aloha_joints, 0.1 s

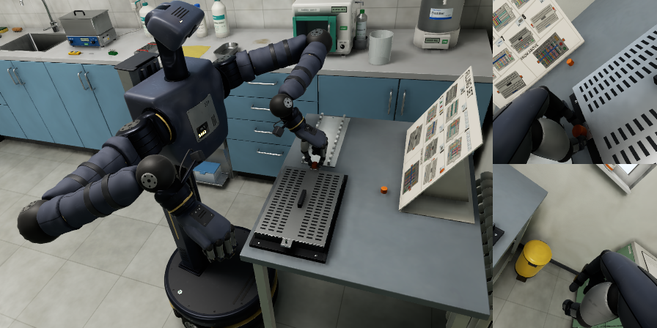R joints 107 88 -83 118 83 -79 31, 460 -401 1083, 0 0 -100, 100 0 0, 5, tips 15 33 124, 16 61 125, 6 44 74, -10 40 66, -21 39 59. L joints 104 38 -109 133 55 -86 109, 444 117 935, 0 0 -100, -98 -18 1, 4, tips 15 -33 125, 16 -61 126, 6 -44 65, -10 -42 58, -21 -41 52. Torso joints 653. Base. Camera 834 -765 1707, -48 63 -61, 85 52 -13
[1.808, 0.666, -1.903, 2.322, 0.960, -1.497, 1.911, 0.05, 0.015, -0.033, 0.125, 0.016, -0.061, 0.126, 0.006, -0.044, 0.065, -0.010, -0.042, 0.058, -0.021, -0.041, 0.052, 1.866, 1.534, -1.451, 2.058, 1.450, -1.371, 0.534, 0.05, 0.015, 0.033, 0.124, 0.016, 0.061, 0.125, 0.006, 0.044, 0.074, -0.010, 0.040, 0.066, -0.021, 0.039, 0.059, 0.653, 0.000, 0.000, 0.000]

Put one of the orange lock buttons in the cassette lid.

[1.808, 0.667, -1.902, 2.323, 0.960, -1.498, 1.911, 0.00, 0.015, -0.040, 0.123, 0.017, -0.054, 0.124, 0.006, -0.044, 0.065, -0.010, -0.041, 0.058, -0.021, -0.041, 0.052, 1.867, 1.535, -1.451, 2.059, 1.450, -1.371, 0.534, 0.05, 0.015, 0.032, 0.124, 0.016, 0.061, 0.125, 0.006, 0.044, 0.073, -0.010, 0.041, 0.065, -0.021, 0.039, 0.060, 0.653, 0.000, 0.000, 0.000]
